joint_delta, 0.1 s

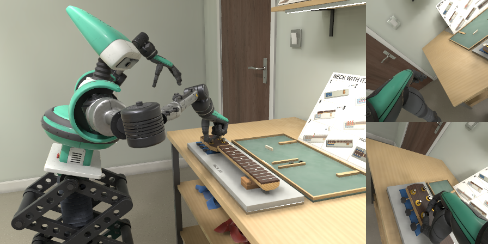R joints 123 77 -98 133 82 -58 25, 474 -173 57, 0 0 -100, 82 57 0, 3, tips 18 34 106, 19 59 108, 7 45 65, -10 42 58, -22 41 52. L joints 111 75 -46 136 92 -104 58, 403 230 224, 0 0 -100, -100 0 0, 96, tips 15 12 123, 21 -106 124, 4 -106 125, -13 -107 122, -28 -104 102. Torso joints 115. Base. Camera 88 -1277 432, 24 94 -25, 97 -26 -5

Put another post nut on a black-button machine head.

R496502498501495504500497t500501499i501497499m500500500r500501499l500500500 B500500500
